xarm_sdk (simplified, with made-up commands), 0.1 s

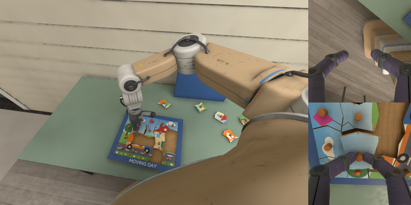R 375 -124 65, 0 0 -100, -74 68 0, 7, tips 0 -13 146, 0 11 147. L 319 289 326, 0 -1 -100, -4 -100 1, 35, tips 0 26 146, 0 -26 146. Base. Head -31 52. Camera 86 -38 627, 53 -32 -78, -52 -85 0
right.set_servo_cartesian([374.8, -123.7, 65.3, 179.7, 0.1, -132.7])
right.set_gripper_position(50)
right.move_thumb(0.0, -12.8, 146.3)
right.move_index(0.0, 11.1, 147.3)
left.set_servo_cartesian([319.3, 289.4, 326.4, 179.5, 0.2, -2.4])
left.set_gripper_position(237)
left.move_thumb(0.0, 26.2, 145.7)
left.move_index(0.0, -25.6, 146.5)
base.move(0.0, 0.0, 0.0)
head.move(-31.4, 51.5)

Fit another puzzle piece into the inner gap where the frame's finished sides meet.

right.set_servo_cartesian([375.3, -123.9, 64.0, 179.7, 0.1, -132.7])
right.set_gripper_position(0)
right.move_thumb(0.0, -7.0, 144.3)
right.move_index(0.0, 2.0, 144.1)
left.set_servo_cartesian([319.3, 289.3, 326.4, 179.5, 0.2, -2.4])
left.set_gripper_position(240)
left.move_thumb(0.0, 27.0, 145.8)
left.move_index(0.0, -25.7, 146.4)
